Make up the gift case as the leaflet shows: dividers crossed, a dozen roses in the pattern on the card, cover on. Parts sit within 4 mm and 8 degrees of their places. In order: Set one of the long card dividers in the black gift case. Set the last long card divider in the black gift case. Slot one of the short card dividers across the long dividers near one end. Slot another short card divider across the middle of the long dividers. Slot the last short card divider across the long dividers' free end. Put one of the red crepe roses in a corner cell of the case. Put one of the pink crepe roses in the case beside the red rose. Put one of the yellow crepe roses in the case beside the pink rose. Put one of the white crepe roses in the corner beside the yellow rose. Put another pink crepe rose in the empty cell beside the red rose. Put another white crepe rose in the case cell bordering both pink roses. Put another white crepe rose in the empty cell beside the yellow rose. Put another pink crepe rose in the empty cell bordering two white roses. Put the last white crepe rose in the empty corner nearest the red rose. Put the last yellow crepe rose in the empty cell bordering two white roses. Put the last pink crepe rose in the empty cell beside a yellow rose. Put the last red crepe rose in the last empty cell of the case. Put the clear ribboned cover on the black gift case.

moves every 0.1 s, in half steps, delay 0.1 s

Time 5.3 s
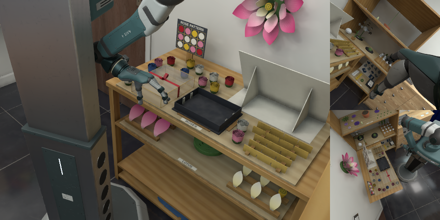C537 R496653463542588480576453455096t515488623i521606624m504606625e506557454

hold
B497500497
B489500489
B477500477
B465501465
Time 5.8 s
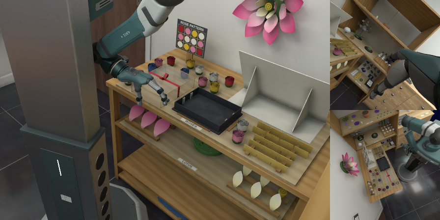C537 R496653460542588479575453453096t515488623i521606624m504606625e505557451

B454502455
R498500496 B446503448
B439503443
B435504438
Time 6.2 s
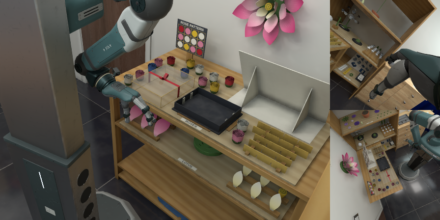C537 R485653432539588474568454443096t515488623i521606624m504606625e495557425

B432504435
B432504435
B434504438
B438504440
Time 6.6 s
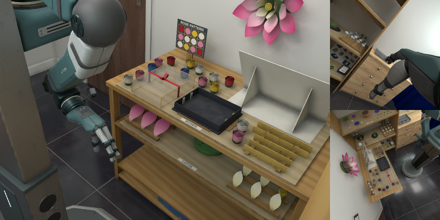C537 R464653395533588467556454432096t515488623i521606624m504606625e473557388

B444503447
B452502456
B462502464
B473501474
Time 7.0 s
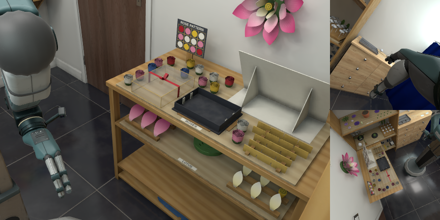C537 R443653370528588463545454424096t515488623i521606624m504606625e449557359

B485501486
R504500502
hold
R502500502
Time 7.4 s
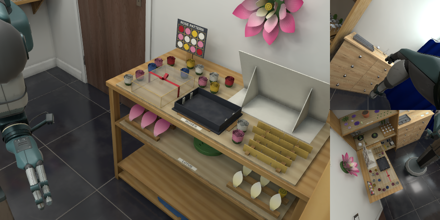C537 R438653364527588462543454422096t515488623i521606624m504606625e441557351

hold
hold
hold
hold
